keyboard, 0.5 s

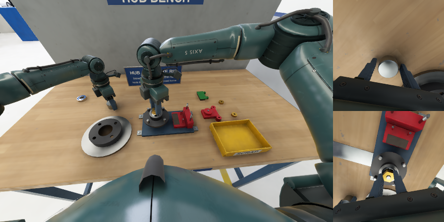R -43 315 316, -1 100 1, 58 1 -82, 26. L -287 395 431, 0 100 0, 66 0 -75, 61. Base. Head -5 46. Camera 412, 0 72 69, 100 0 0

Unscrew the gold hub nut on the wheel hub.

R> d1 s1 q52 l1 x12
